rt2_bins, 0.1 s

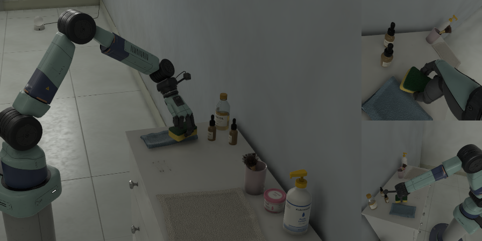R 368 470 851, 0 1 -100, 93 -37 0, 45, tips 15 13 125, 24 73 125, 7 73 125, -10 41 62, -22 40 57. Camera 1217 -1029 1788, -44 77 -46, 86 50 1

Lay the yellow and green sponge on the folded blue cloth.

0 114 131 128 128 128 116 175 128 128 128 128 128 128 128 128 128 128 128 128 129 128 129
